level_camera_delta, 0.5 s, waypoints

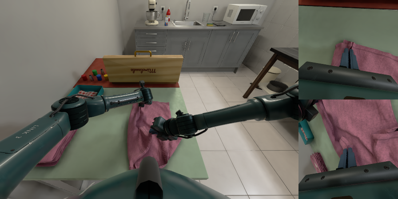R 16 488 300, -52 77 35, 76 61 -20, 2. L -60 521 539, -20 77 60, 97 25 1, 2. Base. Head 0 43. Camera 1348, 0 68 73, 100 0 0

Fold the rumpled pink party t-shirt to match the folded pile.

R466471483504499510501 L500500500500500500501 B500500500
